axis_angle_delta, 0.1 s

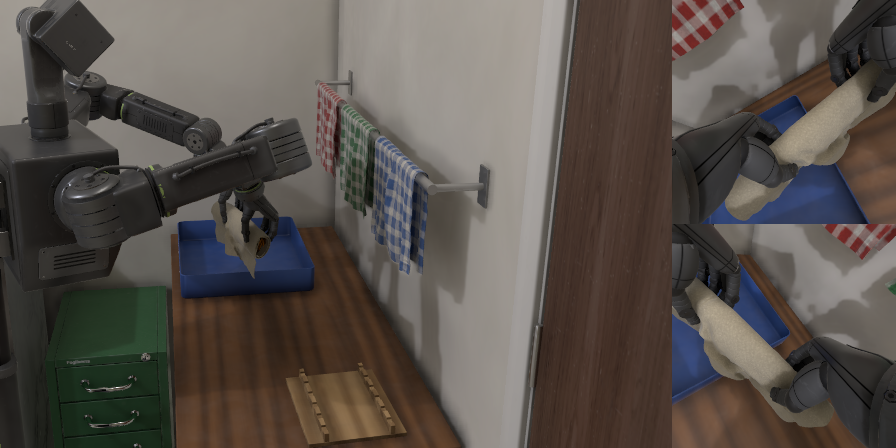R 474 93 168, -26 13 -96, 96 5 -26, 11, tips 13 28 103, 18 52 105, 3 52 104, -10 50 103, -23 52 92. L 483 223 170, -27 -10 -96, -95 19 25, 14, tips 13 -27 104, 18 -56 105, 3 -53 105, -11 -50 102, -23 -53 92. Base. Camera -244 -1402 781, 50 80 -33, 85 -52 2

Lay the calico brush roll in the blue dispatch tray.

right position: 0.0 0.0 0.0; gripper: 0.0; thumb: 0.1 0.8 -0.2; index: 0.0 -0.4 -0.1; middle: 0.0 0.0 0.0; ring: 0.0 -0.1 0.0; little: 0.0 -0.1 0.0
left position: -0.1 0.0 0.0; rotation: 0.08 -0.77 0.63 0.1; gripper: 0.0; thumb: 0.1 -1.1 -0.3; index: 0.0 0.7 -0.2; middle: 0.0 0.0 -0.1; ring: 0.0 0.0 0.0; little: 0.0 0.1 0.0
base: 0.5 -0.2 1.3
